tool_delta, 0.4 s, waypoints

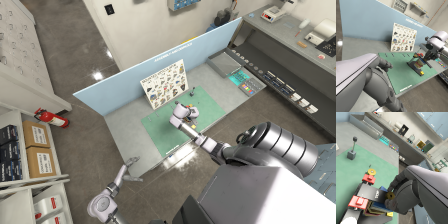R 174 801 334, 3 100 2, 94 -3 35, 17, tips 15 30 124, 22 62 125, 5 61 125, -12 42 56, -28 40 51. L -165 718 -36, 82 55 16, 32 -21 -92, 96, tips 15 12 123, 26 -105 124, 5 -106 125, -16 -106 122, -40 -102 103. Base. Head -48 66. Camera 962, 0 91 41, 100 0 0

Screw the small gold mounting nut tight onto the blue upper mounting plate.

R499500501500499501503t500499500i500501500m500501500r500500500l500499500 L500500500501500499500i500500500m500500500 B500500500
